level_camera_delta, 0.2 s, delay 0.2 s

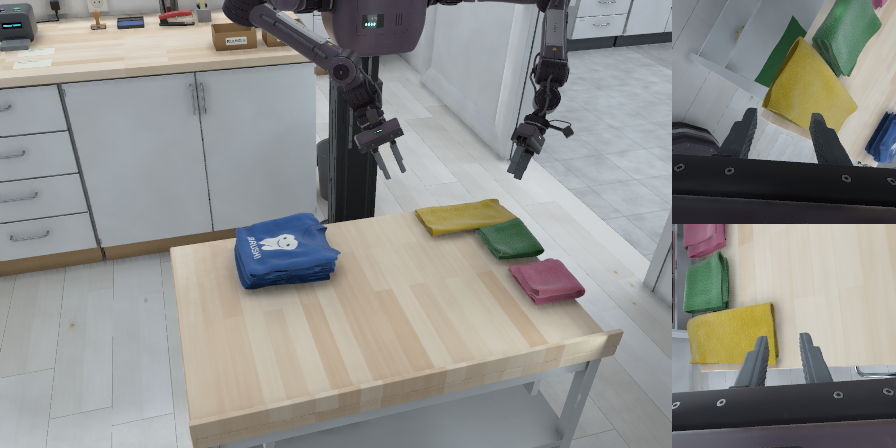R 157 763 1349, 43 80 -43, -90 34 -26, 31. L 497 824 1463, -38 79 -49, -52 -62 -59, 53. Base. Camera 1713, 1 56 83, 100 -2 0

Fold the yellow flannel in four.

R500500500 L504508498492503503503 B500500500
